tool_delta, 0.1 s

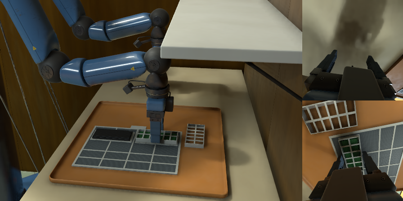R 17 516 901, 0 100 1, -14 1 -99, 62. L 32 488 1329, 0 100 0, 7 0 -100, 94. Base. Camera 546, 0 42 91, 100 0 0

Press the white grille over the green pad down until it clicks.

R499500492 L500500500 B500500500
